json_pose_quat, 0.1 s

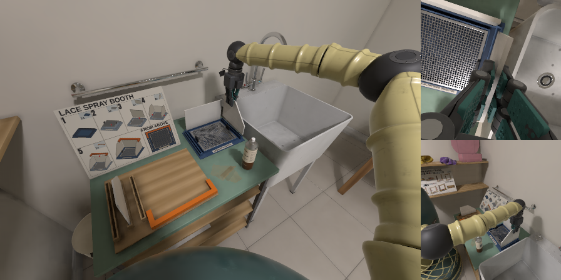R 891 -45 176, 5 3 -100, 57 -82 0, 4. Base. Camera 133 6 600, 73 5 -68, 7 -100 0
{"arm": {"position": [0.891, -0.045, 0.176], "rotation": [0.007, -0.955, -0.296, -0.027], "gripper": 0.004}, "base": [0.000, 0.000, 0.000]}

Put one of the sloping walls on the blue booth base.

{"arm": {"position": [0.895, -0.043, 0.174], "rotation": [0.007, -0.955, -0.297, -0.026], "gripper": 0.000}}
